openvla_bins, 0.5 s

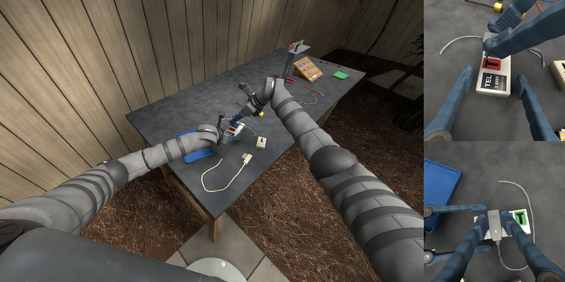R 110 -105 815, -45 34 83, 56 -61 56, 20. L 92 -37 841, 46 -8 88, 82 42 -38, 78. Camera 625, 0 -67 -74

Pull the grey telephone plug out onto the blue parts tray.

99 97 77 128 128 128 0 58 119 64 128 116 116 160
